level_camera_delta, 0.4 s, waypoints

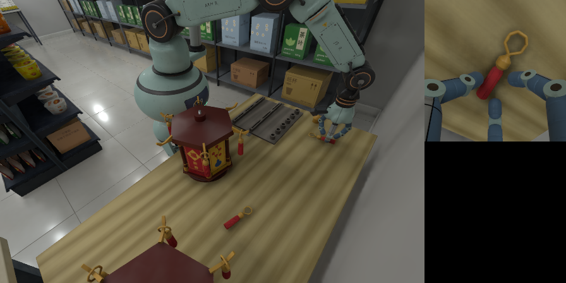R 421 544 562, 0 100 1, 57 0 82, 35, tips 0 -25 146, 22 13 146, -23 13 146. Base. Camera 562, -5 69 72, 100 8 0

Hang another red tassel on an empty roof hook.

R500511500500500500490t500502499i497498500m503499499 B500500500
